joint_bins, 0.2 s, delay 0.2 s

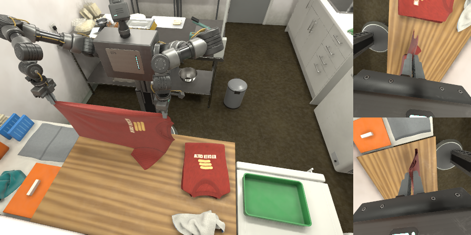R joints 139 42 -123 118 -74 26 69, 469 -317 413, 9 0 -100, -100 -1 -9, 8. L joints 140 43 -124 120 -74 26 71, 460 322 412, 9 0 -100, 100 1 9, 4. Torso joints 902. Base. Camera 1009 511 1143, -59 -14 -79, -19 98 -3

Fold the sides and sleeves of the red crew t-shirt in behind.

141 129 128 132 126 138 130 18 140 130 131 132 124 137 129 0 129 128 128 128
